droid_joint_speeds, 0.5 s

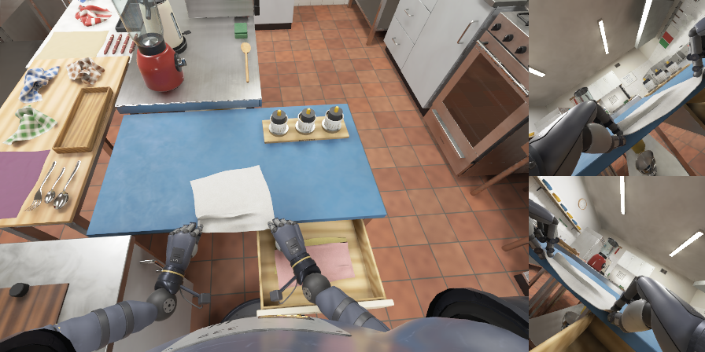R joints -16 14 -34 79 28 31 -22, 397 -52 870, 71 29 -65, 60 24 76, 0, tips 15 37 126, 17 51 125, 7 44 65, -9 41 58, -21 40 52. L joints 5 40 -74 81 -101 -58 143, 404 168 872, 74 -21 -64, -62 18 -76, 0, tips 15 -38 126, 16 -53 126, 6 -44 69, -10 -40 61, -21 -40 55. Torso joints 913. Base. Head -5 58. Camera 119 -6 1610, 53 -5 -85, -9 -100 0

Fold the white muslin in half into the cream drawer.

[-0.01, 0.00, 0.00, 0.00, 0.00, 0.01, 0.00, 1.00, 0.000, 0.000, 0.000, 0.000, 0.000, 0.000, 0.000, 0.001, -0.002, -0.002, 0.003, -0.004, -0.001, 0.002, -0.002, -0.01, 0.00, 0.00, 0.01, 0.00, -0.01, -0.01, 1.00, 0.000, 0.000, 0.000, 0.000, 0.000, 0.000, 0.000, 0.000, -0.010, 0.000, -0.002, -0.006, -0.001, -0.002, -0.006, 0.000, 0.000, 0.000, 0.000, 0.00, 0.00]
